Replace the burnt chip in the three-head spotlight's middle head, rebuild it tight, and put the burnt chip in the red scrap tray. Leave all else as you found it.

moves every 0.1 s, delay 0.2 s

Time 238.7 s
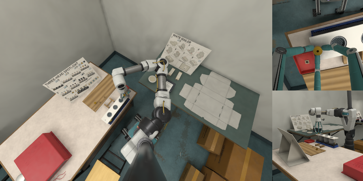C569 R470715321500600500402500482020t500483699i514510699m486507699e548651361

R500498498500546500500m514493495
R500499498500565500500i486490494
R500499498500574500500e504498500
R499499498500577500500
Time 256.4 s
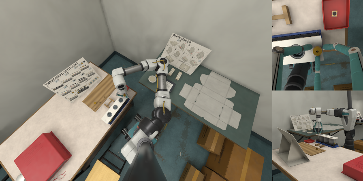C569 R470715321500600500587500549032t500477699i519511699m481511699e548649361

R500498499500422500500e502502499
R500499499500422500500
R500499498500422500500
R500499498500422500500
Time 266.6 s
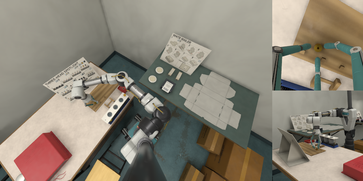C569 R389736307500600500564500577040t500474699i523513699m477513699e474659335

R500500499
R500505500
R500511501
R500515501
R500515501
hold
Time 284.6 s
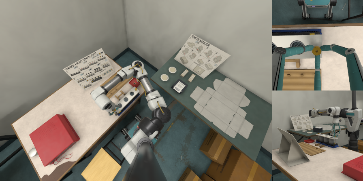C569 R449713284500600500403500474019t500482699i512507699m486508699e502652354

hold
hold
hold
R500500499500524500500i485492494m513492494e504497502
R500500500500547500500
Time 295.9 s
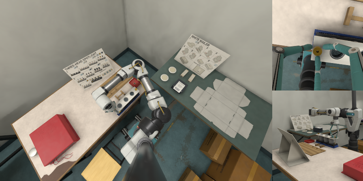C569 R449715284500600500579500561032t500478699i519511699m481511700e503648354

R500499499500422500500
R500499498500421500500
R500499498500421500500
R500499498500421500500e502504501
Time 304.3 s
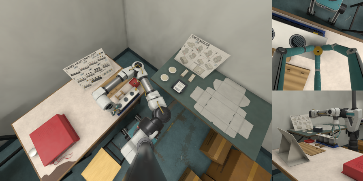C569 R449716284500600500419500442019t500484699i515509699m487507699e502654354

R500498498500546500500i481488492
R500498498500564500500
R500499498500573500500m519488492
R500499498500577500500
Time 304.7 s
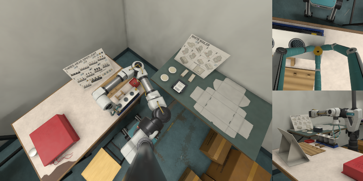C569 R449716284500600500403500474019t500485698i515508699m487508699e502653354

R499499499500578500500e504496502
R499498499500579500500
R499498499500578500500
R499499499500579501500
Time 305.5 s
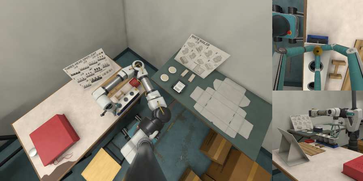C569 R449716284500600500483500598019t500484699i514508698m487507699e502651354

R499499499501578500500
R499499499501578500500
R499499499501578500500e503494502
R500499500500579500500
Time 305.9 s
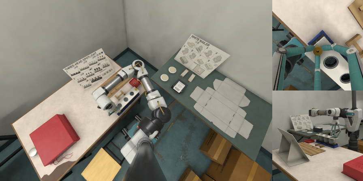C569 R449716284500600500562500579019t500484699i514508698m487507699e502649354

R500499500500579500500
R500499500500579500500
R500499500501578500500
R500499500501578500500e503493501
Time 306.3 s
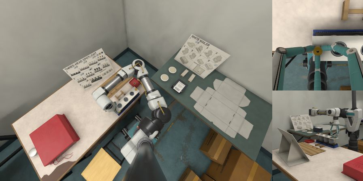C569 R449716284500600499600500507019t500485699i514509698m487507699e503648354

R500499500501578500500
R501499500500579500500
R501499500500579500500
R501499499500579500500e504493501
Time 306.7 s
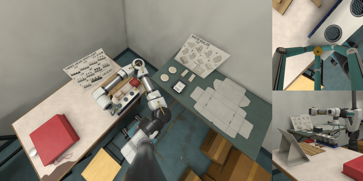C569 R449716284500600500572500431019t500485699i514509699m487508699e503645354

R501499499500578500500t500511497i486491495m515491494
R501499499500578499500t500504499i495497498m505497498
R501499499500575499500t500499500i500501500m499500500
R501499499500556499500t500499500i501501500m499501500
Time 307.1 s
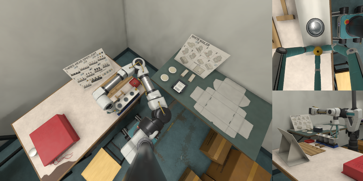C569 R449716284499600500497500400019t500484699i515509699m486508699e504643354

R500499498500529500500t500498500i501501500m499501500
R500499498500490500500t500498500i502501500m498500500
R500499499500458500500t500497500i502502500m498500500e502503501
R500499499500435500500i501501500
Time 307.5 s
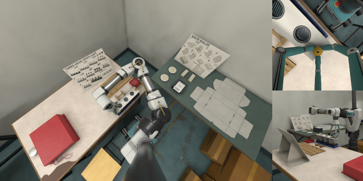C569 R449716284500600500455500411025t500482699i516510699m484510699e503643354

R500499499500425500500t500498500i501500500m498501500
R500499499500422500500i501500500m498501500
R500499499500421500500t500499500
R500499498500421500500t500499500e501507501
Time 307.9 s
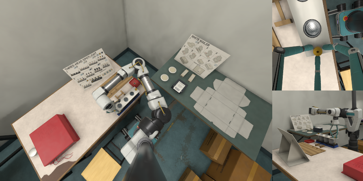C569 R449716284500600500525500403029t500479699i518511699m482510699e503644354

R500499498500420500500
R500498498500420501500i501500501
R500498498500420501500
R500499499500420501500e503505501
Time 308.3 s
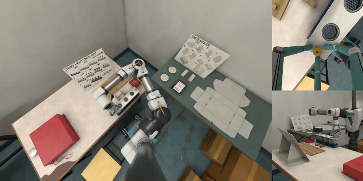C569 R449716284500600500589500455031t500478699i519511699m481511700e503646354

R500499499501420500500
R500499499501420500500
R500499498500421500500
R500499499500421500500
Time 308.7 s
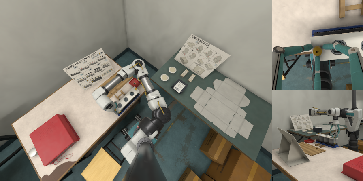C569 R449715284500600500593500538031t500478699i520511700m481511700e503648354

R500499499500421500500
R500499499500420500500e502504501
R500500498500420500500
R500499498500420500500
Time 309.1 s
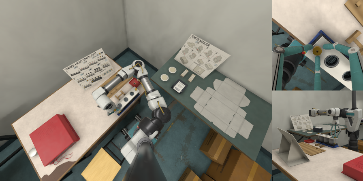C569 R449715284500600500533500594031t500478699i520511700m481511700e503650354

R500499498500420500500
R500499499500420500500
R500499499500421500500e503503501
R500499499500421500500
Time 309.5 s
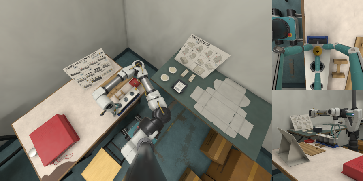C569 R449715284500600500450500587031t500478699i520511700m481511700e503651354

R500499499500421500500t500501501i497498500m502499500
R500499498500420500500t500504501i495497500m504497500
R500500498500424500500i495497499
R500500498501444500500t500506500i495497500m504498500
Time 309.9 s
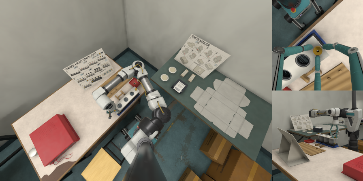C569 R449715284500600500402500520027t500480700i517510700m483510700e503652354

R500499499501467500500t500506500i499499500m505498500
Rt500502500m501500500
Rt500507497i491494496m509496496
Rt500511495i484490493m515492494
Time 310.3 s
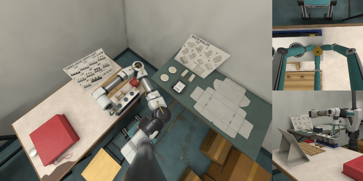C569 R449715284500600500404500472022t500484701i515510700m485508700e502653354

Rt500512495i484490493m516492494
R500499499500504500500t500512496i483490493m516492494
R500499499500523500500t500513496i483489493m517492494
R500499499500545500500e504496502
R500499498500563500500i482490493m516491494
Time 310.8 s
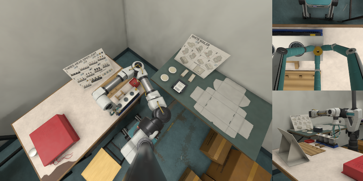C569 R449716284500600500404500473019t500485699i514509699m486508699e502653354

R500498498500572500500
R500499498500575500500i480491493m515489494
R500499499500577500500i480491492m516489493
R499499499500577500500
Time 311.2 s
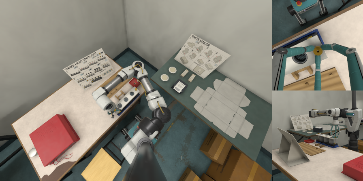C569 R449715284500600500406500535019t500485699i515508699m487508699e502652354

R500499499500577500500t500516495i478489491m519489492e504495501
R500499499500577500500t500517494i477489491m520488492
R500499499500577500500t500519493i475488489m522487490
R500499499501577500500m523487490
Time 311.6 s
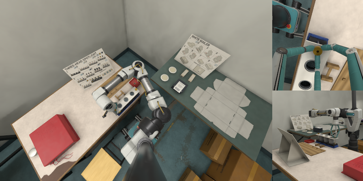C569 R449716284500600500462500592019t500484699i514508699m486507699e503651354

R500499499501577500500i475487489
R500498499501577500500e503494501
R500499499500575500500
R500499499500564500500
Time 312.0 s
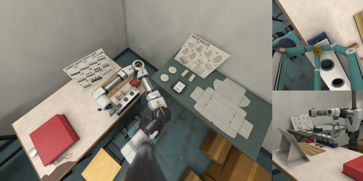C569 R449716284500600500542500591018t500485699i514508699m486507699e503650354

R500499499500550500500
R500498500500539500500
R500498499501534500500
R500498499501532500500t500515495i479489492m520489492
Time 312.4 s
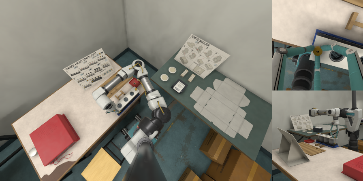C569 R449716284500600500589500546018t500485699i514508699m486507699e503649354

R500499499501531500500t500517494i477488490m523487490
R500499499500531500500t500518493i475487489m524487489
R501499499500531500500t500512496i482491493m517491493e504496502
R501498499500531500500
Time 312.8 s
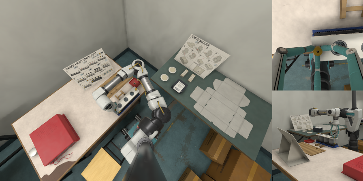C569 R449716284500600500599500513018t500485699i514508699m486507699e503648354

R501498499500530500500
R500498499500530500500t500515495i480490492m519489492
R500499499500530500500t500517495i478488491m522488491
R500499499500531500500t500518493i475487489m524486489
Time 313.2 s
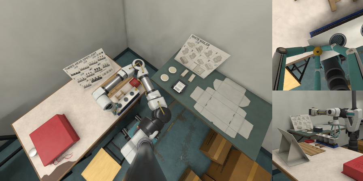C569 R449716284500600500598500480019t500485699i514508699m486508699e503647354

R501498499500531500500
R501498499500531500500t500515495i479489491m521488491
R501498499501531500500t500512496i482491493m517490493
R501498499501531500500t500514496i480490492m520489492
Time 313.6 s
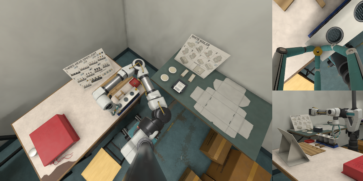C569 R449716284500600499586500449018t500485698i513508699m486508699e504646354

R500498499501531500500t500516495i477488491m522487491
R500498499500531500500t500518494i475487489m524485489
R500499499500530500500e503496501
R501499499500525500500i474488489m523484489
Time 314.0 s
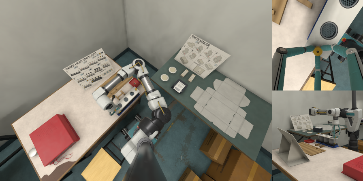C569 R449716284500600500565500424019t500485699i514508699m487509699e503646354

R501498499500519500500i473489489
R501498499500514500500
R500499499500499500500
Ri473491489m522482489
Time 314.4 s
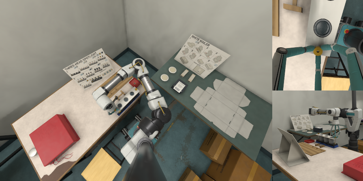C569 R449716284500600500543500410019t500485699i515507699m487509699e504645354

hold
hold
hold
Rt500514496i478492492m518485492
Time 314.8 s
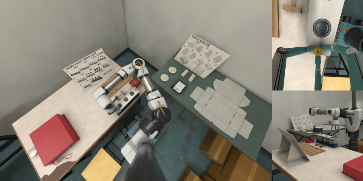C569 R449716284500600500545500411018t500485699i514508699m487509699e504645354

Rt500505498i492497497m507494497
Rt500499500i501500500m500501500
Rt500499500i501501500m499501500
Rt500498500i501501500m498501500
Rt500498500i501501500m498500500
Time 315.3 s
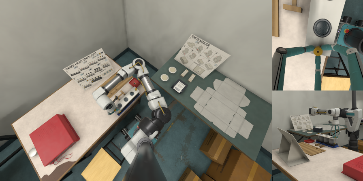C569 R449716284500600500545500411022t500484699i516509699m485510699e504645354

Rt500495500i504503500m496502500
Rt500492500i506504500m493503500
hold
Rt500496500
hold
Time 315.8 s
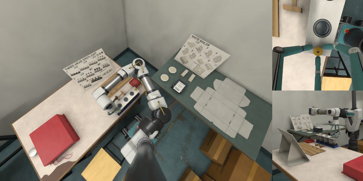C569 R449716284500600500545500411037t500475699i522513699m478513699e503645354

hold
R500488498
R500476498t500496500i503502500m497501500
R502458495t500491500i508504500m492504500
R505445492t500486500i512507500m488507500
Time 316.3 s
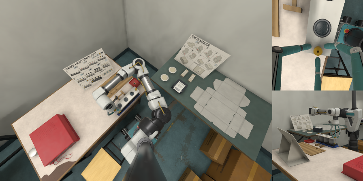C569 R449713284500600500545500411041t500474699i523513699m477514699e503644354

R509437487t500484500i515508500m486508500
R511436483t500483500i515509500m485509500
R511445483m490506500
R510456486
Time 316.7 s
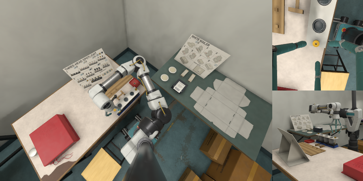C569 R451696281499600500545500411078t500454699i539522700m461522700e503634352

R507472490
hold
R501494497
hold
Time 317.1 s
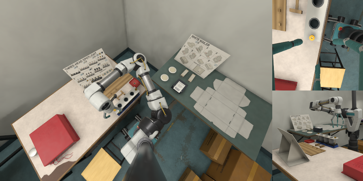C569 R453685278499600500545500411090t500449699i544526699m456526700e502628350

hold
hold
hold
hold
